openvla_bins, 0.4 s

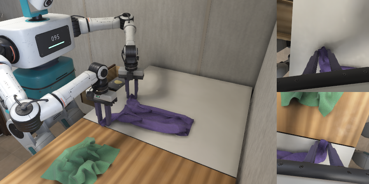R -156 138 954, 1 86 51, -90 -21 38, 35. L -35 23 1147, 1 86 51, 99 8 -15, 34. Base. Camera 1417, -1 -86 -51

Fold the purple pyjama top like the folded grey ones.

128 128 128 128 127 129 48 128 128 128 128 128 128 41 128 128 128
